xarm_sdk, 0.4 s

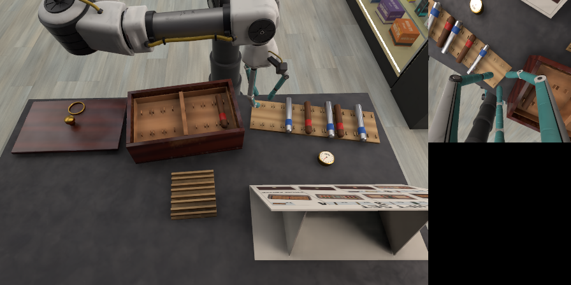R 422 -169 982, 7 14 -99, -53 -84 -16, 34, tips 0 -24 199, 20 11 199, -20 12 200. Base. Camera 775 -543 1541, -45 27 -85, 54 84 -2
arm.set_servo_cartesian([421.6, -169.3, 981.6, -170.9, 0.7, -32.1])
arm.set_gripper_position(165)
arm.move_thumb(0.0, -23.5, 199.2)
arm.move_index(20.1, 11.4, 199.1)
arm.move_middle(-20.4, 11.5, 199.6)
base.move(0.0, 0.0, 0.0)

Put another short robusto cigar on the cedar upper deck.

arm.set_servo_cartesian([480.3, -69.2, 954.4, -177.2, 0.4, -38.1])
arm.move_index(20.3, 11.4, 199.1)
arm.move_middle(-19.4, 10.5, 199.6)
base.move(0.1, -0.1, 0.0)
